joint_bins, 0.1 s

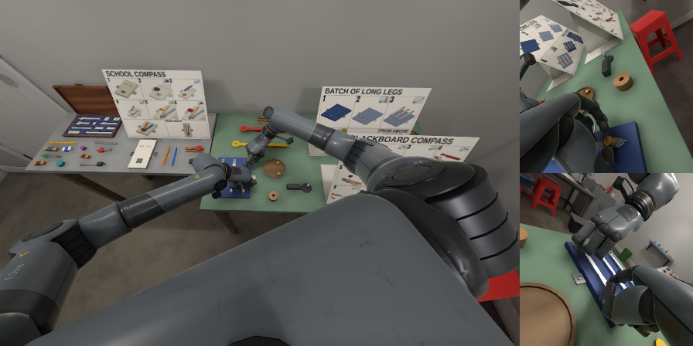R joints 28 40 -37 76 96 -72 -85, 516 -181 20, -2 15 -99, -13 98 15, 0, tips 35 77 94, 30 110 121, 6 40 65, -13 38 59. L joints 45 31 -80 98 63 -42 -21, 412 -82 24, 0 2 -100, 5 100 2, 8, tips 17 -29 108, 25 -64 109, 6 -44 75, -13 -40 66. Torso joints 740. Base. Head -24 61. Camera 109 -26 696, 44 -19 -88, -40 -92 0

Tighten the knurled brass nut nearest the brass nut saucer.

128 128 128 129 128 128 129 0 128 128 128 128 128 128 128 128 128 128 128 128 106 124 139 132 84 119 168 23 128 128 128 128 128 128 128 128 128 128 128 128 127 128 128 128 128 128
